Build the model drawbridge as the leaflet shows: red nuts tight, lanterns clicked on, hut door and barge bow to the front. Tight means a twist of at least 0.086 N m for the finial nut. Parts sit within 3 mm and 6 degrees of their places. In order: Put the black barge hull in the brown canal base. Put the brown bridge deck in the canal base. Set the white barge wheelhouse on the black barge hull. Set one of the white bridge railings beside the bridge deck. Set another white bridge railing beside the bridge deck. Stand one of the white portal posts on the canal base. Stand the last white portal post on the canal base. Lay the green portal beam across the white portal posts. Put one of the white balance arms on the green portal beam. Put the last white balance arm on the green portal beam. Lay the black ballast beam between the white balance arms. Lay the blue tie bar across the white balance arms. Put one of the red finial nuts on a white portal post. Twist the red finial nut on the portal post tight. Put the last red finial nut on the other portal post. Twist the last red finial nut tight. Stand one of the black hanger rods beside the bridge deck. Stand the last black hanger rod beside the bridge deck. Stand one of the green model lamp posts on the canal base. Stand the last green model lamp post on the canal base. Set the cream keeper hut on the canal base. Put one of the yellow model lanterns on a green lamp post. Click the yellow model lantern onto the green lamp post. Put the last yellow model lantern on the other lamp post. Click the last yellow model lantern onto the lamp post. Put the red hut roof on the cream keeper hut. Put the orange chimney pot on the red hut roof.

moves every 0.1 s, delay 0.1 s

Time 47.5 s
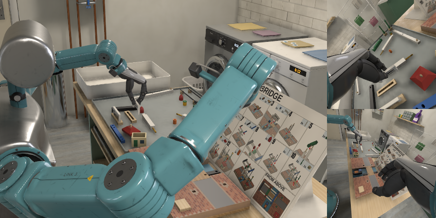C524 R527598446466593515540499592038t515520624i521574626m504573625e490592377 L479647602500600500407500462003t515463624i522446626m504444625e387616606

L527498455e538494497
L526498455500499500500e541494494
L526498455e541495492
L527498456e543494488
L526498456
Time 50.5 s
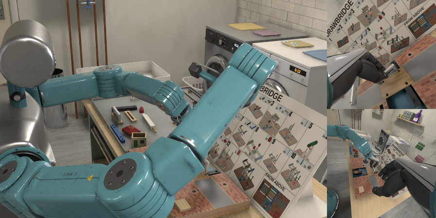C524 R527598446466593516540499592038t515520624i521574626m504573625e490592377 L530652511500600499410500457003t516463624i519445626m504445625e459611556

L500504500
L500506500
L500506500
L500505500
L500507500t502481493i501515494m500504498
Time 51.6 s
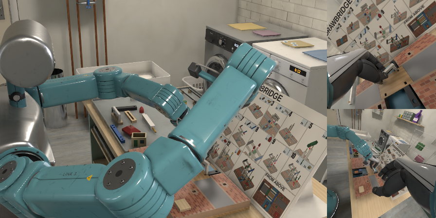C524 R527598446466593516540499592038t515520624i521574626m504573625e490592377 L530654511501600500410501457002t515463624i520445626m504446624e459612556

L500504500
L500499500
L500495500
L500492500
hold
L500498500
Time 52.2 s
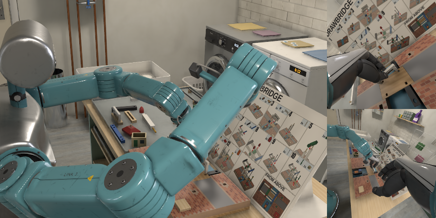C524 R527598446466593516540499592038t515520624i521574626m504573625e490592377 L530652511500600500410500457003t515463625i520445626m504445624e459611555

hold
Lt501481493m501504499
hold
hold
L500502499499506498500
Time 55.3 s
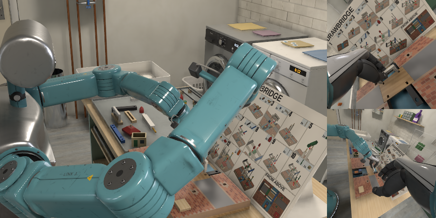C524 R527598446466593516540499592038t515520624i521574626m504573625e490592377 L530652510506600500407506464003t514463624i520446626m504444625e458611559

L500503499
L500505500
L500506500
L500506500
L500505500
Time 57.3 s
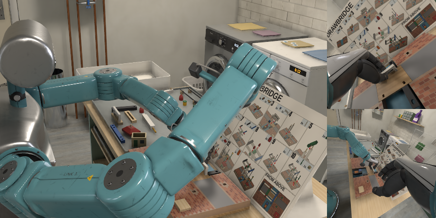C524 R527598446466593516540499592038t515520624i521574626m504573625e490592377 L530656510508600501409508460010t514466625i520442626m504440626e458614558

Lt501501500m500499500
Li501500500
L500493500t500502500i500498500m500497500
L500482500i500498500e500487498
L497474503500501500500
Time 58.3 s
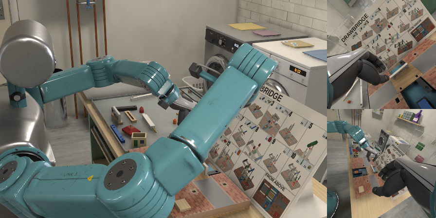C524 R527598446466593516540499592038t515520624i521574626m504573625e490592377 L522638520507600496404506471020t515470625i521436625m504435626e452607569

L469473538493514502500
L469473538494514502500
L469473538494514502500
L469473538493514502500
L470473538493514502500
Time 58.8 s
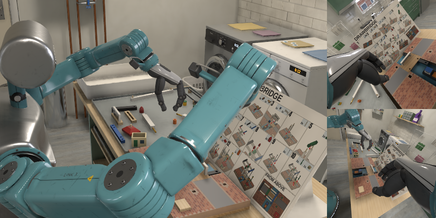C524 R527598446466593516540499592038t515520624i521574626m504573625e490592377 L505624540502598483400501496020t515470625i521436625m504435626e432606591

L470474538494514502500
L469474538494514502500e471497513
L469473538493514502500
L470472537493514502500
L470474537494514502500
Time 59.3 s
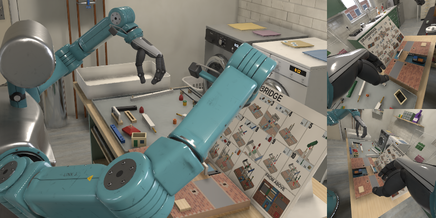C524 R527598446466593516540499592038t515520624i521574626m504573625e490592377 L488609561493596471403500522020t515470625i521436625m504435626e416607600

L473477534495512502500
L478481527496510502500
L486488517497507502500
L495495507
L500499502
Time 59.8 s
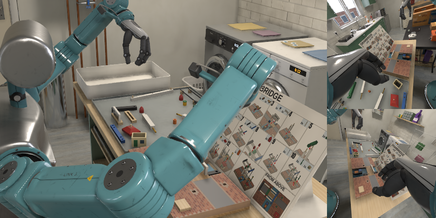C524 R527598446466593516540499592038t515520624i521574626m504573625e490592377 L477599575485593466408500540020t515470625i521436625m504435626e412604601

L500500500500500500500
hold
hold
B500502500
B500509500
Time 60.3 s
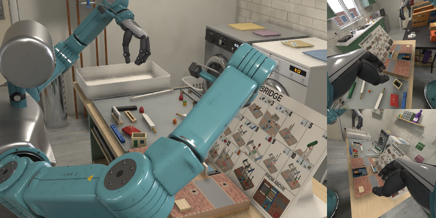C524 R527598446466593516540499592038t515520624i521574626m504573625e490592377 L477598575485593466408500540020t515470625i521436625m504435626e412604601

B500520500
B500530500
L499501503 B500539500
B500547500
B501554500
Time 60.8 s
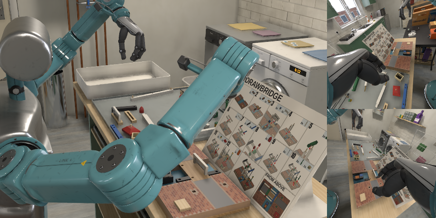C524 R522598460466593516540499592038t515520624i521574626m504573625e485592389 L471598589485593466408500540020t515470625i521436625m504435626e408604613

B501559500
B500562500
L500500500 B500564500
B500565500
B500564500
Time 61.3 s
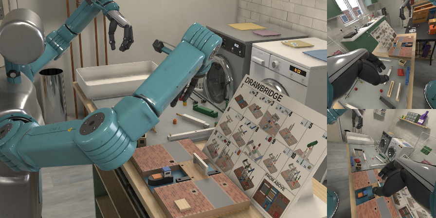C524 R509598493466593516540499592038t515520624i521574626m504573625e473592421 L459598621485593466408500540020t515470625i521436625m504435626e396604644

B500561500
B501557500
B501551500
B500544500
B500536500
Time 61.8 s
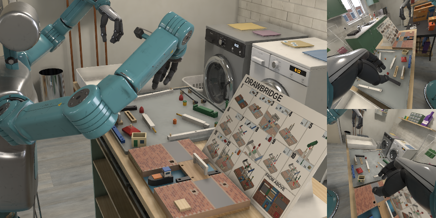C524 R498598523466593515540500592038t515520624i521574626m504573625e461592452 L448599652485593465408500540020t515470625i521436625m504435626e384604675

B500526500
B500516500
B500507500
hold
hold
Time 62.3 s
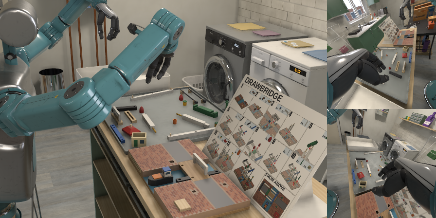C524 R494598533466593515540500592038t515520624i521574626m504573625e456592464 L444599661485593465408500540020t515470625i521436625m504435626e379604687

hold
hold
R497492506499502499500t500503500i500496500m500498501
R493487513499504499500t500506500i500493500m500496501
R487499526497507498500m500495500
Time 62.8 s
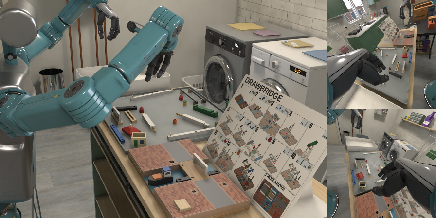C524 R493596534467593516542500591035t515522625i521572626m504572626e457591464 L444599661485593466408500540020t515470625i521436625m504435626e379604687

R482516537496510496500t500505500i500495500m500494500
R479525541496511495500t500501499i500497499m500498499e498496500
R478527542496512496500t500507498i500493498m500497499e499492505
R478527542496512496500t499500500i500498500m500499500e502490511
R479527543496512496500t500505499i500496499m500497499e504487518
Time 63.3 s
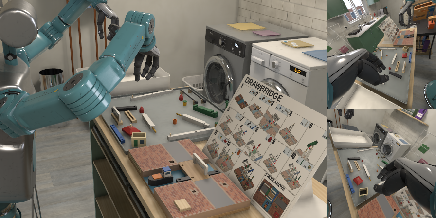C524 R484606555476596513559503581020t515529623i521562625m504566625e456588466 L444599661485593466408500540020t515470625i521436625m504435626e379604687

R479526543496512496500t501510498i500494498m500496499e504483524
R478526542496512496500t500499500i500502500m500500501
R478527542496512495500t500496501m500501501
R479526542497512495500t499494502i500506502
R479526543497512496500e499479551
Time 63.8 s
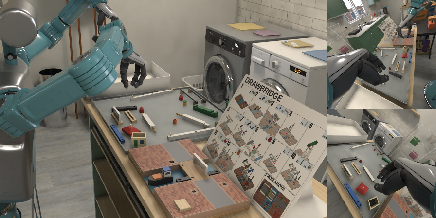C524 R473621578487599509576504565019t515530624i521563625m504564625e459579482 L444599661485593466408500540020t515470625i521436625m504435626e379604687

R479527542496512496500e495480558
R479526542496512496500e491484562
R479526543496512496500
R479527542496512495500
R480527540496511496500
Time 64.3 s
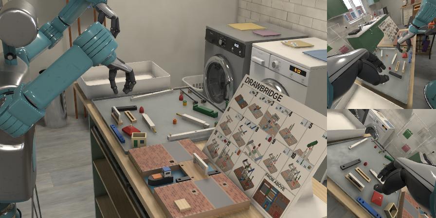C524 R462635601495600503589503546021t515529624i521565626m504564625e456570514 L444599661485593466408500540020t515470625i521436625m504435626e379604687

R485529529498508497500
R492530516499504498500
R497525506500502499500e506517514
R499518501e512519505
R500510500e509513501
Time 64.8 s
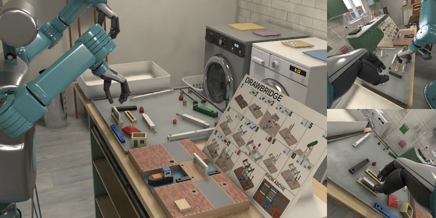C524 R457650612500600499593501537021t515529624i521565626m504564625e453576536 L444598661485593466408500540020t515470625i521436625m504435626e379604687

hold
hold
hold
hold
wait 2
R500506499
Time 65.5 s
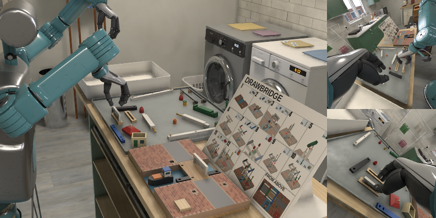C524 R457651612500600500593500537021t515529624i521565626m504564625e455579537 L444599661485593466408500540020t515470625i521436625m504435626e379604687

R500512499e507512502
R500515500e510517502
R500514500e506514504
R500511500
R500508500
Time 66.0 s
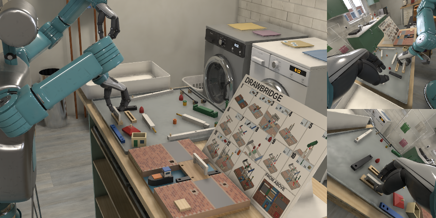C524 R457658612500600500593500537021t515529624i521565626m504564625e458585537 L444599661485593466408500540020t515470625i521436625m504435626e379604687

R500504500
hold
hold
Rt500504500i500496500m500497500
Rt500506500i500494500m500495500
Ri500494500m500495500
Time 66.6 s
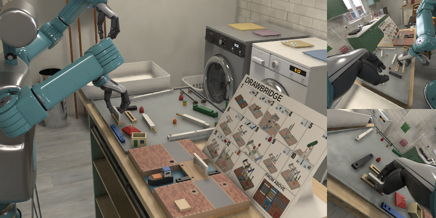C524 R457659612500600500593500537018t515530625i521563626m504563625e458586538 L444599661485593466408500540020t515470625i521436625m504435626e379604687

Rt500505500i500494500m500495500
Rt500505500i500494500m500495500
Rt500505500i500494500m500495500
Rt500500499i500497500m500494500
Rt500505498i499495498m500499499
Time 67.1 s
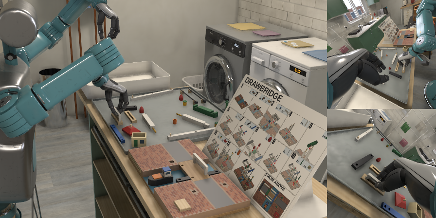C524 R457659612500600500593500537005t515536625i521556627m504556626e458586538 L444599661485593466408500540020t515470625i521436625m504435626e379604687

Rt501513495i499492496m501498497
Rt502521493i499489495m501497497
R500499500t502520493i499488495m500495498
R500495500
R500490500
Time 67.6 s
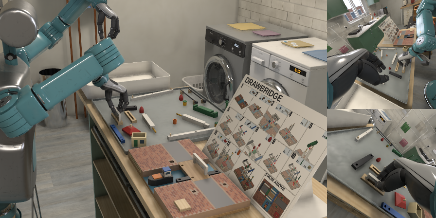C524 R457659612500600500593500537003t515538624i521555626m504556625e458586538 L444599661485593466408500540020t515470625i521436625m504435626e379604687

R500487500t502517493m501494497
R500488500
R500493500
hold
hold
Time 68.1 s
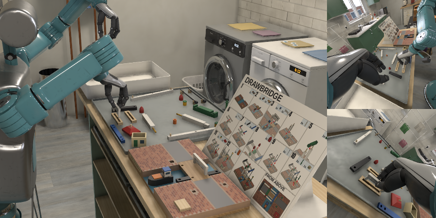C524 R457654612500600500593500537003t515538624i521555626m504556625e458584537 L444599661485593466408500540020t515470625i521436625m504435626e379604687

hold
hold
R502489496
R506480490
R514482477e506488472
R522491465e510490461
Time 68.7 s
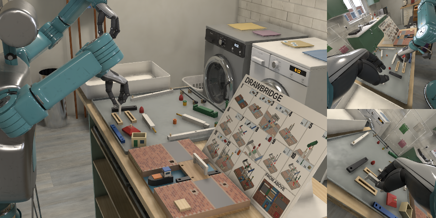C524 R459648609500600500593500537003t515538624i521555626m504556625e458582533 L444598661485593465408500540020t515470625i521436625m504435626e379604687

R527496458500500499500
R528497456
R528498456
R527498456
R527498456500500500500e502505449
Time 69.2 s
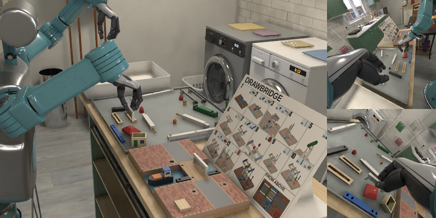C524 R473646586501600500593499537003t515538624i521555626m504556625e464580509 L444599661485593465408500540020t515470625i521436625m504435626e379604687

R528498456500500499500e498506450
R528498456e496510452
R528498456e493511452
R527497456
R527498456500501499500
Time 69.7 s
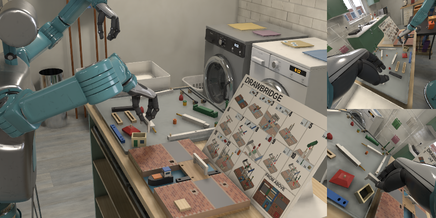C524 R488645561502600501593498537003t515538624i521555626m504556625e462585481 L444598661485593465408500540020t515470625i521436625m504435626e379604687

R528498456
R528498456
R528498456500500499500e483517465
R528498456e483516470
R528498456e484515475
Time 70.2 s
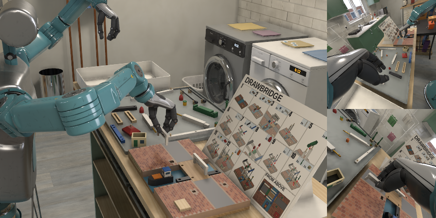C524 R503644537503600501593497537003t515538624i521555626m504556625e454595459 L444599661485593465408500540020t515470625i521436625m504435626e379604687

R527498456
R527498456500500499500
R527499457
R522507465500501499500
R515515475
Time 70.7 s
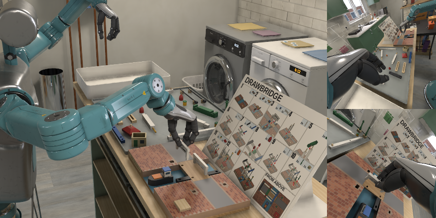C524 R517643513504600502593496536003t515538624i521555626m504556625e446604448 L444598661485593466408500540020t515470625i521436625m504435626e379604687

R508517487
R503514496
R500511500
R500509501
R500505500
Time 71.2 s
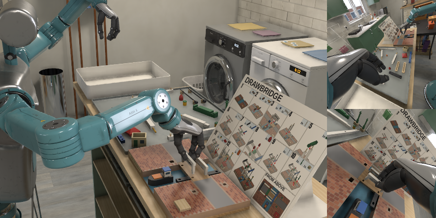C524 R520651508504600502593495536003t515538624i521555626m504556625e445608446 L444599661485593466408500540020t515470625i521436625m504435626e379604687

hold
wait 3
R499500500
R498501500
R499502500
R500503500
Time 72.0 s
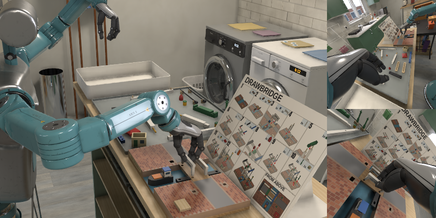C524 R520652508504600502593495536003t515538624i521555626m504556625e444608445 L444599661485593466408500540020t515470625i521436625m504435626e379604687

R500504500
R500505500
R500505500t503516494m500494497
R500505500
R500505500
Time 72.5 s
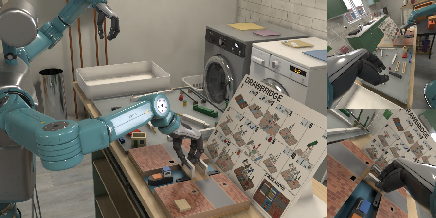C524 R520654508504600501593495536003t515538624i521555626m504556625e444609445 L444599661485593466408500540020t515470625i521436625m504435626e379604687

R500504500
hold
R500501500
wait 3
R500501500500499500500t501508498i500493498m500497499
Rt500499500i500499500m500499500
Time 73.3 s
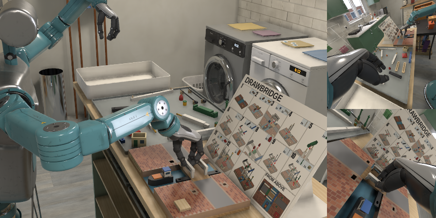C524 R520656508504600502593495536003t515538624i521555626m504556625e444609445 L444599661485593466408500540020t515470625i521436625m504435626e379604687

Ri500501500m500501500
Rt500499500i500502500m500502500
Rt500499500i500503500m500503500
Rt500498500i500503500m500503500
Rt500497500i500503500m500503500
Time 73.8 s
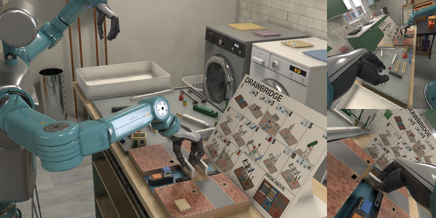C524 R520656508504600502593495537007t515535624i521558626m504558625e444609445 L444599661485593466408500540020t515470625i521436625m504435626e379604687

Rt500498500i500503500
hold
Ri500501499m500501500
R500493500
R500483500e499494501
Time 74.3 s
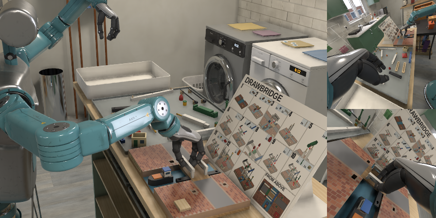C524 R520656508504600502593495537013t515533624i521561626m504561625e444609445 L444598661485593466408500540020t515470625i521436625m504435626e379604687

R501477506t500494500i500505500m500505500e502488504
R502478514499499499500t500491500i500509500m500509500
R503485527497497498500
R504494542496495498500
R505500551496494498500
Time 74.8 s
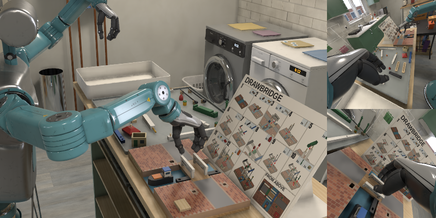C524 R520646514506600500592495539028t515526624i521568625m504569625e448603449 L444598661485593466408500540020t515470625i521436625m504435626e379604687

R505502553495494498500e525481538
R505502553495494497500e523481542
R505502553496494497500e521485544
R506502552496494498500e519489546
R506501553495493497500e517492549
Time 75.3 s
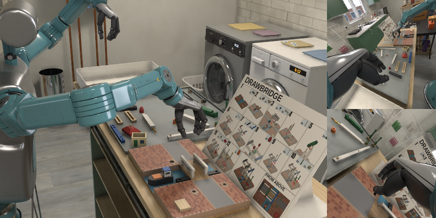C524 R524647542510599492587495549031t515524624i521570625m504570625e461594471 L444599661485593466408500540020t515470625i521436625m504435626e379604687

R505502553495493497500e514495550
R505502553496494497500e511498551
R505502552496494497500e508501551
R505501552495494497500e504502553
R505502552495494497500
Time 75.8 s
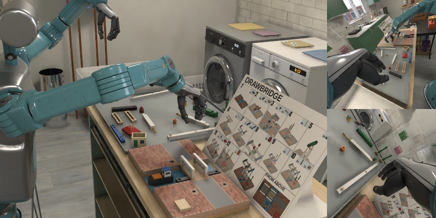C524 R528648571516597484580497560031t515524624i521570625m504570625e469592498 L444599661485593466408500540020t515470625i521436625m504435626e379604687

R505502553496493497500
R506502553496493497500
R506501552496494497500
R504508543496495497500
R503518528
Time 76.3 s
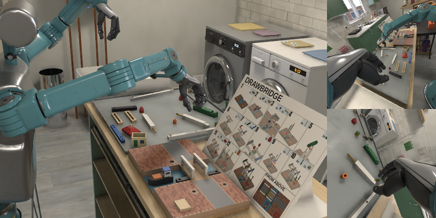C524 R531649599521595477573500569031t515524624i521570625m504570625e467599530 L444599661485593466408500540020t515470625i521436625m504435626e379604687

R503522513499498498500
R502520504
R501513501e502510498
R500506500
hold
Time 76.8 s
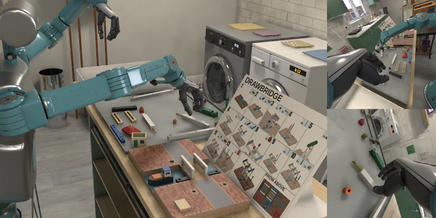C524 R532658607524594476570500571031t515524624i521570625m504570625e464608541 L444598661485593466408500540020t515470625i521436625m504435626e379604687

hold
hold
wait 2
R501506499
R501512499
R500516500501501501500
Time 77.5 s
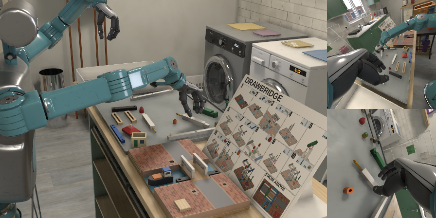C524 R533660607525594476570500571031t515524624i521570625m504570625e465609540 L444598661485593466408500540020t515470625i521436625m504435626e379604687

R500515500
R501511500500500500500
R500508500
R500504500
R500502500
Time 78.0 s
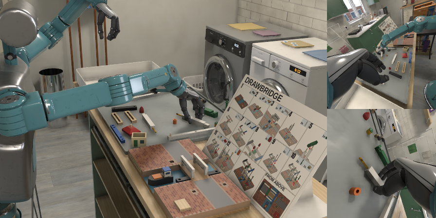C524 R533666607524594476571500571031t515524624i521570625m504570625e465613540 L444599661485593466408500540020t515470625i521436625m504435626e379604687

Rt500503500i500499500m500497500
Rt500505500i500497500m500495500
Rm500495500
Rt500504500i500496500m500495500
Rt500504500i500496500m500495500
Ri500496500m500495500
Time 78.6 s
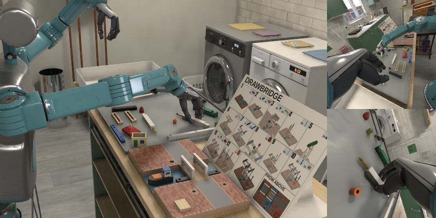C524 R533666607524594476571500571022t515529624i521568625m504565625e465613540 L444599661485593466408500540020t515470625i521436625m504435626e379604687

Rt500503500i501496500m500495500
Rt500499500i501495500m500500499
Ri500495500m500500499
Ri500495500
Ri500494500
